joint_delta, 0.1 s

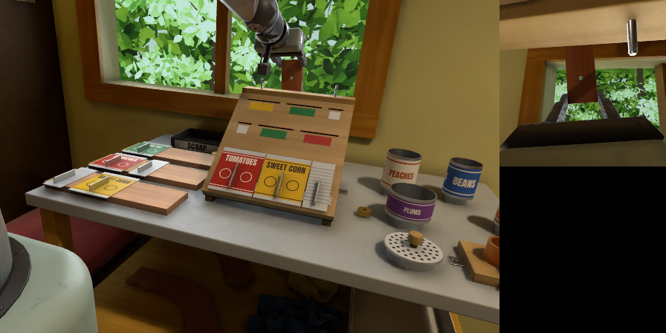R joints -20 57 -43 73 120 14 85, 872 -75 283, 88 -16 -45, 12 99 -11, 55. Torso joints 575. Base. Camera -46 -257 326, 90 27 -34, 31 -95 6

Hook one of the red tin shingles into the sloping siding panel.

R477505474515547553453490 B500500500
